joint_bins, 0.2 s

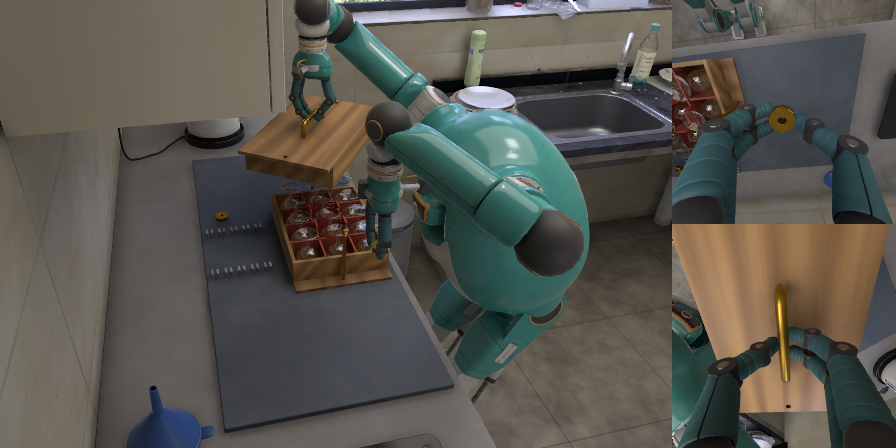R joints 147 69 -76 100 -51 108 -74, 399 -146 265, 0 1 -100, 82 -58 -1, 6, tips 0 -12 145, 12 11 146, -12 11 146. L joints 145 95 -84 119 -55 105 140, 367 275 195, 0 0 -100, 15 99 0, 21, tips 0 19 145, 12 -19 147, -12 -18 146. Torso joints 400. Base. Camera 658 1084 828, -21 -80 -57, -97 24 2

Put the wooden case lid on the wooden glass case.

127 104 135 119 125 125 107 0 128 128 128 128 128 128 128 128 128 128 128 128 128 128 128 128 12 128 128 128 128 128 128 128 128 128 128 128 128 128
